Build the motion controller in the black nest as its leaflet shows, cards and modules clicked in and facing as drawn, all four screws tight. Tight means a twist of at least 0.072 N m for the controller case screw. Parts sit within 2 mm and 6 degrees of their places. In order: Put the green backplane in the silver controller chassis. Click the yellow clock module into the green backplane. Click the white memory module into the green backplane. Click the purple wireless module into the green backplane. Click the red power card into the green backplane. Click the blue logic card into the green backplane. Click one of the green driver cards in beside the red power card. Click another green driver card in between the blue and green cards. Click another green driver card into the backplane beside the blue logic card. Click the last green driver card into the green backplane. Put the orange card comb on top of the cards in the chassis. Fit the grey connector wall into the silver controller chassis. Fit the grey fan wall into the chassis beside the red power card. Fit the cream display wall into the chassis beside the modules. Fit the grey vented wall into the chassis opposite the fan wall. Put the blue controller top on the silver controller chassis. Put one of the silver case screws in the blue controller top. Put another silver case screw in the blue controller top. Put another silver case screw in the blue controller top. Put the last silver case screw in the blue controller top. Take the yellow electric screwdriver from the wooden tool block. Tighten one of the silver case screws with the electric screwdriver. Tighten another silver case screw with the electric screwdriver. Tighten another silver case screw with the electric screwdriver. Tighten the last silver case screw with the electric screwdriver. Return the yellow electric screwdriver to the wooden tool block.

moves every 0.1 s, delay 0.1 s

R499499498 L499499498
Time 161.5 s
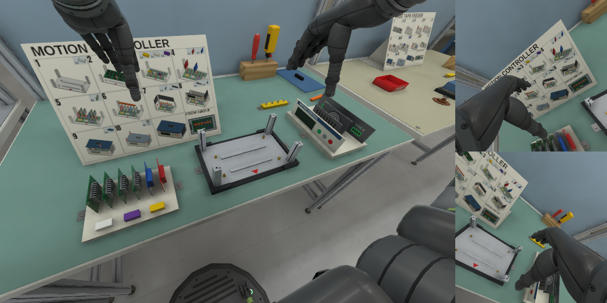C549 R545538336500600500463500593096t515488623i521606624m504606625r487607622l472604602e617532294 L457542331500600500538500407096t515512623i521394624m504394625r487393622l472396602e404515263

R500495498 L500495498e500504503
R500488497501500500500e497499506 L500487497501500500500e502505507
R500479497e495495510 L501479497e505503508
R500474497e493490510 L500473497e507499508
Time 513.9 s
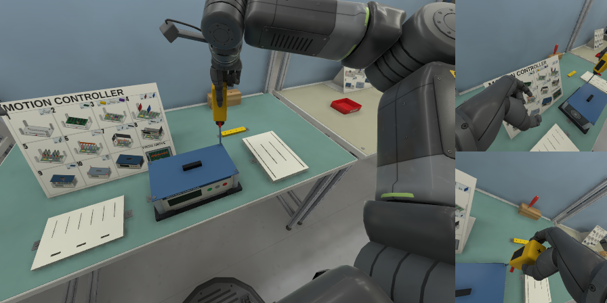C545 R497557364500600501504499600036t515521624i523572625m505573625r490543556l478542551e574517323 L378550322564577503505500400030t515485624i515422626m506456574r490460566l478462559e369541228

hold
hold
hold
hold
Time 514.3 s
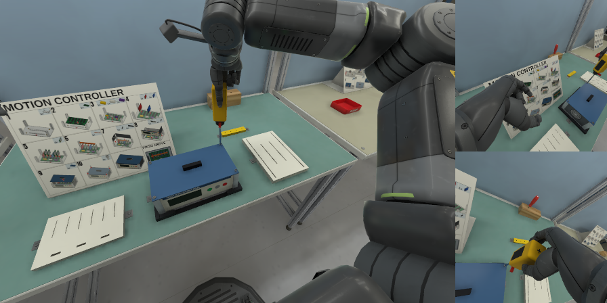C545 R497557363499600501504499600036t515521624i523572625m505573625r490543556l478542551e574517323 L378550322564577503505500400030t515485624i515422626m506456574r490460566l478462559e369541228

hold
hold
R502505499
hold
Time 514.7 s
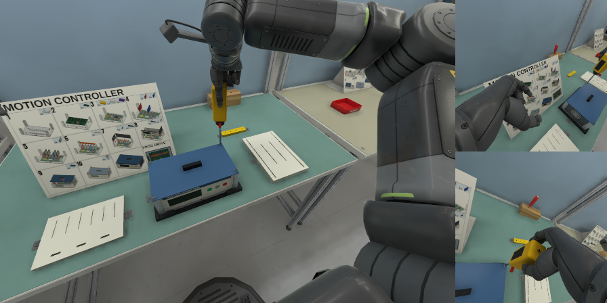C545 R497557363499600501504499600036t515521624i523572625m505573625r490543556l478542551e574517323 L378550322564577503505500400030t515485624i515422626m506456574r490460566l478462559e369541228

hold
R502505500
hold
R502505500
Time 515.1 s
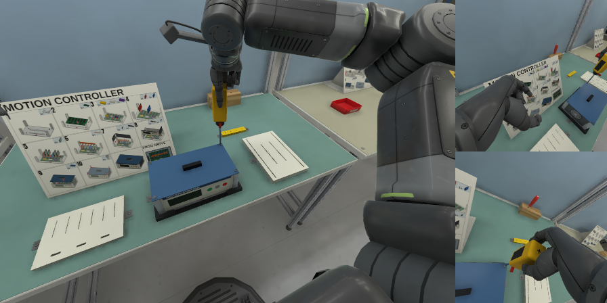C545 R497557363500600501504499600036t514521624i524572625m505573625r490543556l478542551e574517323 L378550322564577503505500400030t515485624i515422626m506456574r490460566l478462559e369541228

hold
hold
hold
Rt509526493i499490498m499486496
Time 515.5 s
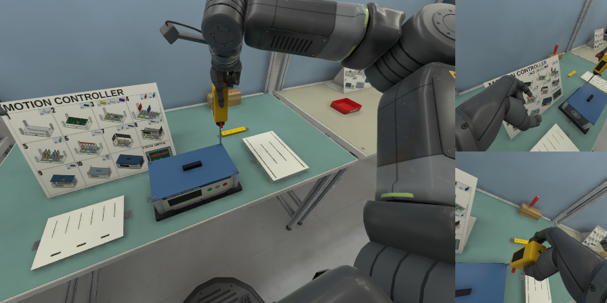C545 R496557363499600502503498600036t508521624i524570625m506574625r490543556l478542551e574517323 L378550322564577503505500400030t515485624i515422626m506456574r490460566l478462559e369541228

hold
Rt514525494i499492498
Rt517525494i498494498m498487496
Rt518524494
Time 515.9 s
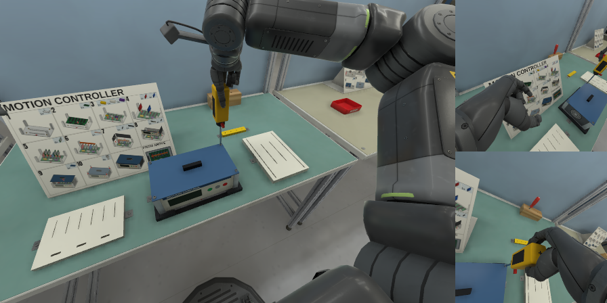C545 R496557363499600502501499600036t506520624i524569624m507574625r489544556l478542551e575518323 L378550322564577503505500400030t515485624i515422626m506456574r490460566l478462559e369541228

R504504499t519523495i498495499m497488497
R504501499t520523494m497487496
R503498500500501499500t520525494i498494499m497486496
R503497500500495500500
R503498500500489500500
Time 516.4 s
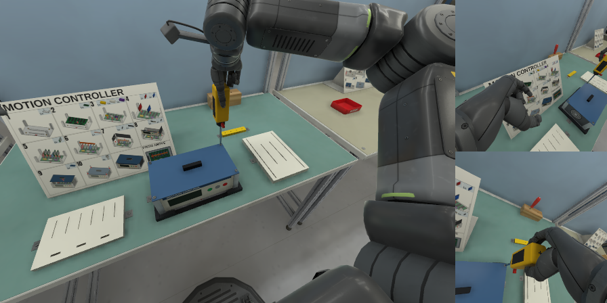C545 R497557363500600501496499600036t508520624i524569625m506574625r489543556l478542551e576518322 L378550322564576503505500400030t515485624i515422626m506456574r490460566l478462559e369541227

R503498501500485500500
R502498501500484500500
R501497501500484500500t515525493i499492498m499489497
R500496500500484500500
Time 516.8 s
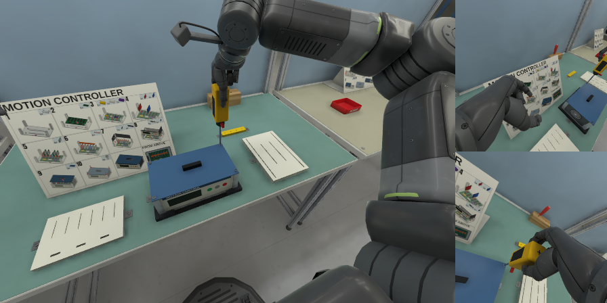C545 R497557364500600501472499596037t516520625i523571625m505572625r489543556l478542551e581522322 L378550322564577503505500400030t515485624i515422626m506456574r490460566l478462559e369541227

R500495500500488500500e507502498
R500494500500492501500t506527492i499488497e505500498
R500494499501494501500t504527492i499487497m500489496e503501499
R501494499501494501500t502527492e504502499
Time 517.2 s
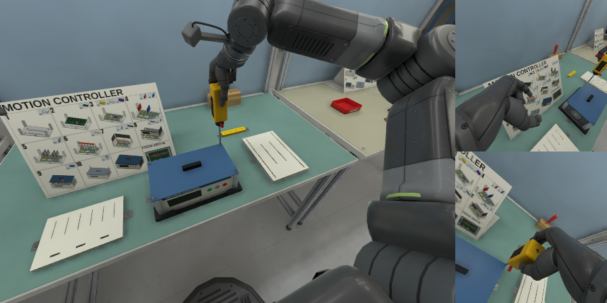C545 R497557364500600501458499591036t522521624i523573625m505571625r489543556l478542551e583523321 L378550322564577503505500400030t515485624i515422626m506456574r490460566l478462559e369541227

R501494499500493501500t501526493
R501496499500494500500
Rt498526493m500491497
R501500499500499500500
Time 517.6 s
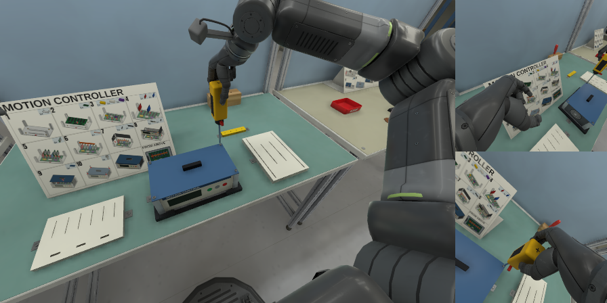C545 R497556364499600501451499587036t522521624i523573625m505571625r489543556l478542551e584524321 L378550322564577503505500400030t515485624i515422626m506456574r490460566l478462559e369541227

R501499499t497525493
hold
Rt498524494i499487497
hold
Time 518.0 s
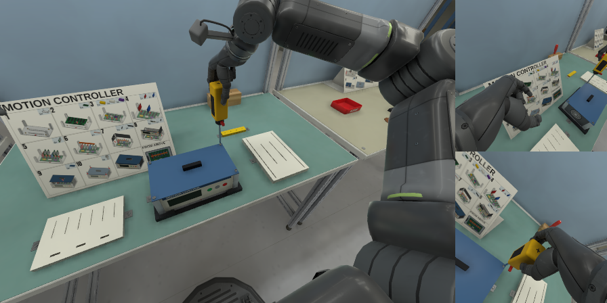C545 R497556364499600501451499587036t519521624i523573625m505572625r489543556l478542551e585524321 L378550322564577503505500400030t515485624i515422626m506456574r490460566l478462559e369541227

hold
Rt499524493i499488497
R500498499
hold
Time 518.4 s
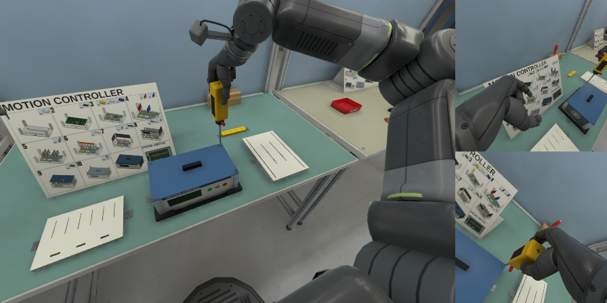C545 R496556364499600501451499587036t518521624i523572625m505572625r489543556l478542551e584524321 L378550322564577503505500400030t515485624i515422626m506456574r490460566l478462559e369541227

Rt499526492i499487497m500488496
Rt499528492
hold
R502494498m500487496
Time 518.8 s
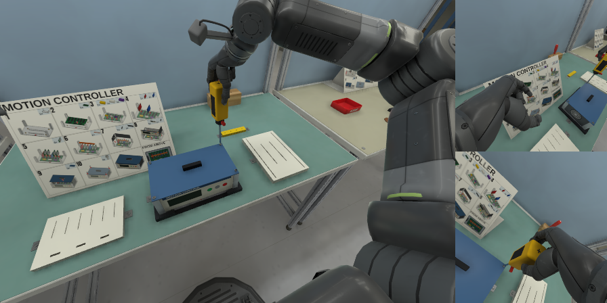C545 R496556364499600501451499587036t516521624i523572625m505573625r489543556l478542551e584524321 L378550322564577503505500400030t515485624i515422626m506456574r490460566l478462559e369541227

R502486496500501500500t501527492
R506482487500506500500
R512485473500513500500t501526493i500488497m500488496
R518492459500520500500e510486488
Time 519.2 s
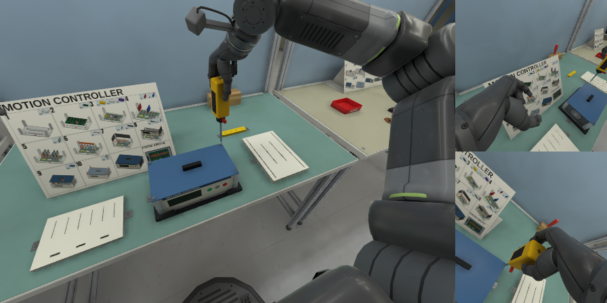C545 R499551358500600501459499591036t515521624i523572625m505573625r489543556l478542551e585521319 L378550322564577503505500400030t515485624i515422626m506456574r490460566l478462559e369541227

R522498450500525500500e509483486
R523503450500525500500t500525493e506485488
R521505455499523500500t500524493e502488491
R515504466499518500500i499489498e498488493
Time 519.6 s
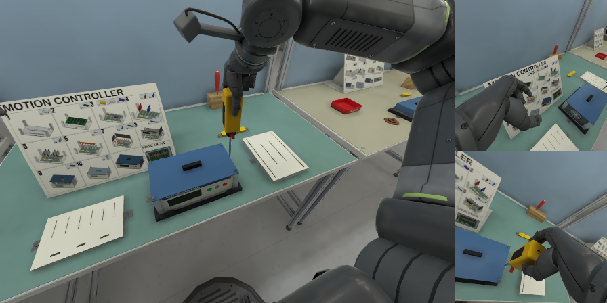C545 R507552339499600502491498600036t514521624i524572625m506573625r489543556l478542551e588515315 L378550322564577503505500400030t515485624i515422626m506456574r490460566l478462559e369541227

R511502476499513499500
R507500486499507499500t502525494
hold
hold
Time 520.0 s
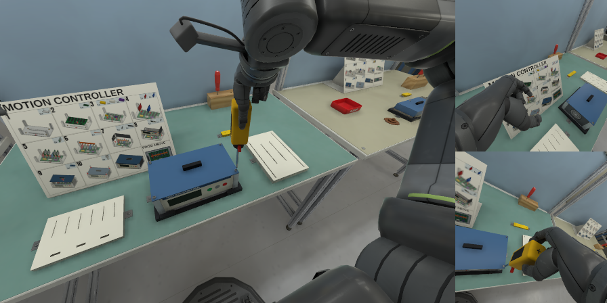C545 R510553332500600501504499600036t514521624i524572625m506573625r489543556l478542551e588513313 L378550322564577503505500400030t515485624i515422626m506456574r490460566l478462559e369541227

Rt502523494i499490498
hold
R501499499t502522495m500489497
R501501499501500501500
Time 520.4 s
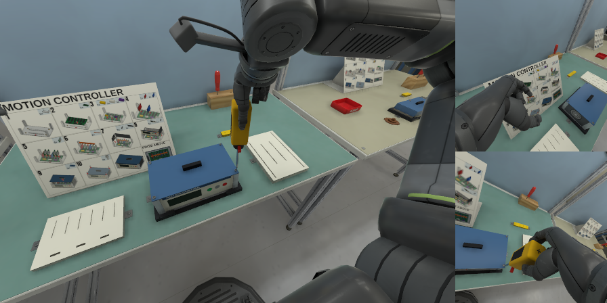C545 R510553333500600501503499600037t514521624i524572625m506573625r489543556l478542551e588513313 L378550322564577503505500400030t515485624i515422626m506456574r490460566l478462559e369541227

R502502499t502522494
R502501499
R502499499500500501500
hold
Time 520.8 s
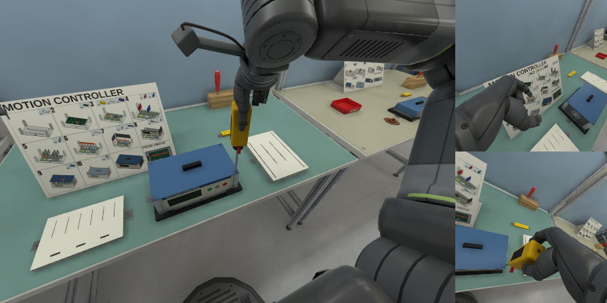C545 R510554333499600502504498600037t515521624i524572625m506573626r489543556l478542551e588513313 L378550322564577503505500400030t515485624i515422626m506456574r490460566l478462559e369541227

R501498499t502523494m499488496
hold
R501499499
R502500499501500500500
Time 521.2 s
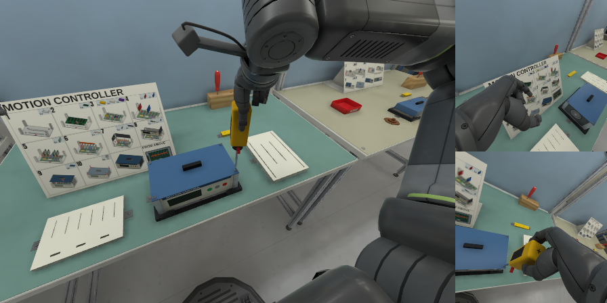C545 R510554333499600502503498600037t515521624i524572625m505573626r489543556l478542551e588514314 L378550322564577503505500400030t515485624i515422626m506456574r490460566l478462559e369541227

R502500499501500499500
R502500499
R501501499
R501503499
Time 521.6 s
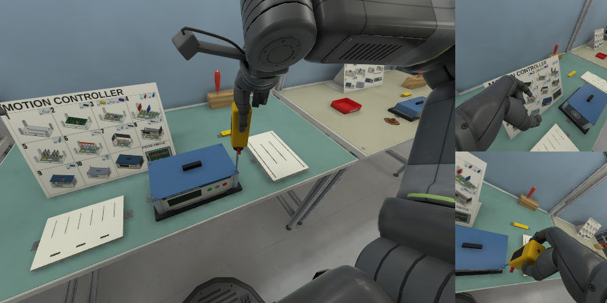C545 R510555333500600502503498600037t515521624i524572625m505573626r489543556l478542551e588514314 L378550322564577503505500400030t515485624i515422626m506456574r490460566l478462559e369541227

R501504499
R501505499
R501506499t502524493i499489497
Rt503525493i498488497m500487496
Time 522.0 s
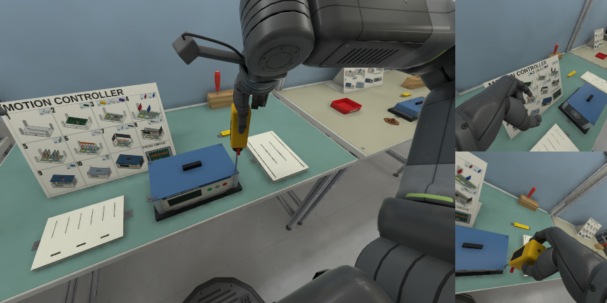C545 R510556333499600503503497600036t515521624i524572625m505573625r489543556l478542551e588514315 L378550323564577503505500400030t515485624i515422626m506456574r490460566l478462559e369541228

Rt503527492i498487497
Rt503531491i498486497m500485495
Rt503532489i499485496
Ri499484496m500484495
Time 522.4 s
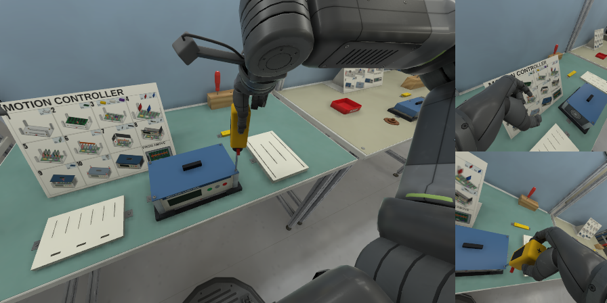C545 R510556333499600503503497600036t515521624i523572625m506573625r489543556l478542551e588514314 L378550322564577503505500400030t515485624i515422626m506456574r490460566l478462559e369541228

Rt503532490i499485496
Rt503531490
R502504500t503530491m499485495
Rt503528492i498487497m499486495
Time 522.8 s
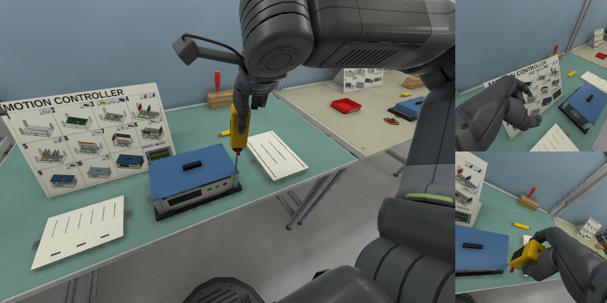C545 R510556333499600503503497600036t515521624i524572625m506573625r489543556l478542551e588514315 L378550322564577503505500400030t515485624i515422626m506456574r490460566l478462559e369541228

Rt503527493i499488497m499487496
Rt502526493
Rm500488496
Rt502526493
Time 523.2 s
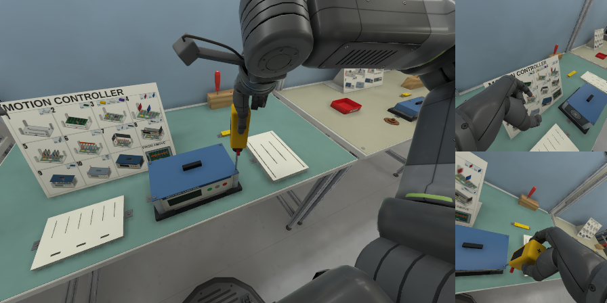C545 R510557333499600503503497600036t515521624i524572625m506573625r489543556l478542551e588514314 L378550322564577503505500400030t515485624i515422626m506456574r490460566l478462559e369541228

Rt502527493m500487496
Rt503528492
Ri498487497
R502504499
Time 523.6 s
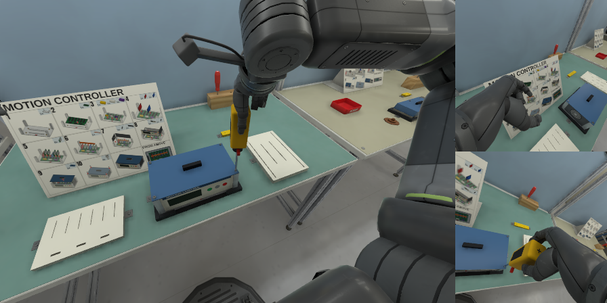C545 R510557333499600503503497600036t515521624i524572625m506573625r489543556l478542551e588514314 L378550322564577503505500400030t515485624i515422626m506456574r490460566l478462559e369541228

Rt503529492m499486496
hold
hold
hold
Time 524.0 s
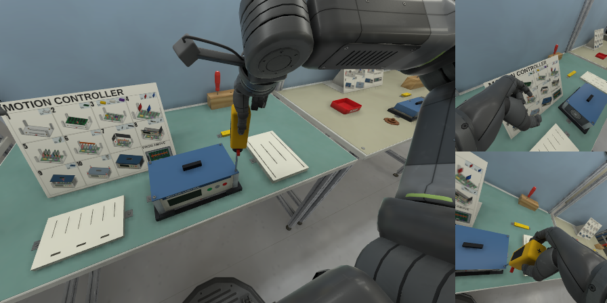C545 R510557333499600503503497600036t515521624i523572625m506573625r489543556l478542551e588514315 L378550322564577503505500400030t515485624i515422626m506456574r490460566l478462559e369541228

R502504500
hold
hold
hold
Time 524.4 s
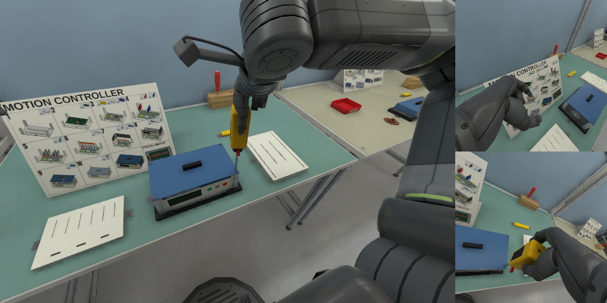C545 R510557333499600503503497600036t515521624i523572625m506573625r489543556l478542551e588514315 L378550322564577503505500400030t515485624i515422626m506456574r490460566l478462559e369541228

hold
R502504500
hold
hold
